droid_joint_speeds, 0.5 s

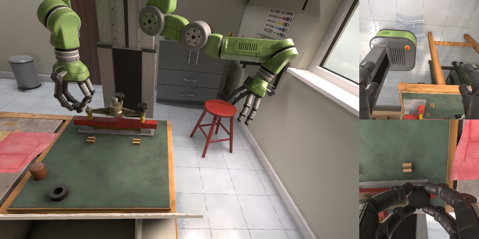R joints -22 -68 89 87 129 136 -118, 307 -105 146, 2 1 -100, -2 -100 -1, 14, tips 19 -16 145, 18 14 146, -18 12 145, -18 -13 145. L joints 67 -26 95 26 124 156 -128, 246 475 131, 2 -38 -93, 100 3 0, 126, tips 18 74 147, 18 -74 147, -18 -74 147, -18 74 147. Torso joints 709. Base. Camera 872 153 487, -82 13 -55, 7 99 12

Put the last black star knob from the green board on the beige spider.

[-0.26, 0.03, -0.27, 0.44, -0.29, 0.39, -1.26, 1.00, 0.000, 0.000, 0.000, 0.000, 0.000, 0.000, 0.000, 0.000, 0.000, 0.000, 0.000, 0.000, 0.00, 0.00, 0.00, 0.00, 0.00, 0.00, 0.00, 0.00, 0.000, 0.000, 0.000, 0.000, 0.000, 0.000, 0.000, 0.000, 0.000, 0.000, 0.000, 0.000, 0.000, 0.000, 0.000, 0.000]
